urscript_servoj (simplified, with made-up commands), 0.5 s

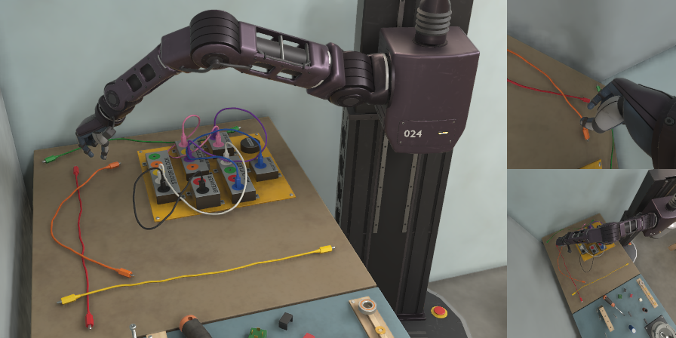R joints 144 54 93 84 -130 -12 -20, 26 -716 79, -17 4 -99, -29 -96 1, 9, tips 12 24 105, 13 55 105, 6 37 62, -8 34 56, -18 33 50. Torso joints 569. Base. Camera 1250 -377 829, -84 1 -55, 2 100 -1
servoj([2.5070, 0.9380, 1.6185, 1.4681, -2.2742, -0.2165, -0.3556])
rq_move(226)
set_thumb([0.012, 0.024, 0.105])
set_index([0.013, 0.055, 0.105])
set_middle([0.006, 0.037, 0.062])
set_ring([-0.008, 0.034, 0.056])
set_little([-0.018, 0.033, 0.050])
set_torso([0.569])
set_base([0.000, 0.000, 0.0000])

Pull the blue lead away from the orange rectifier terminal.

servoj([2.5095, 0.9172, 1.5946, 1.4704, -2.2727, -0.2450, -0.3555])
rq_move(223)
set_thumb([0.012, 0.023, 0.105])
set_index([0.012, 0.055, 0.105])
set_middle([0.005, 0.036, 0.062])
set_ring([-0.008, 0.034, 0.055])
set_little([-0.017, 0.033, 0.050])
set_base([0.000, 0.000, 0.0001])
